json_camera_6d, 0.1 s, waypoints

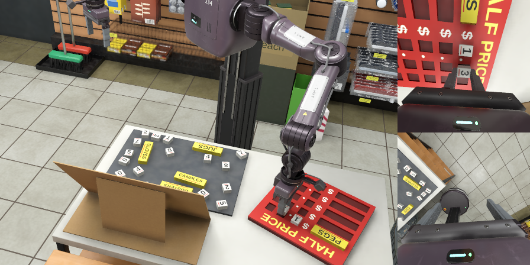R -371 -352 1635, -5 78 62, -63 -50 59, 110. L 269 234 1396, -5 78 62, -60 48 -65, 31. Base. Camera 1084, 5 -78 -62
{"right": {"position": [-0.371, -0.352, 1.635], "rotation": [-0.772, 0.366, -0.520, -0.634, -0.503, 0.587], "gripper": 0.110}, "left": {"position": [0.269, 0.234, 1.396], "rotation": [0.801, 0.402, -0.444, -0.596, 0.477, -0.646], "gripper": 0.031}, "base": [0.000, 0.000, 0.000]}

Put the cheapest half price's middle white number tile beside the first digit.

{"right": {"position": [-0.371, -0.353, 1.635], "rotation": [-0.772, 0.365, -0.520, -0.634, -0.503, 0.588], "gripper": 0.110}, "left": {"position": [0.269, 0.238, 1.398], "rotation": [0.796, 0.403, -0.451, -0.603, 0.471, -0.644], "gripper": 0.021}, "base": [0.000, 0.000, 0.000]}
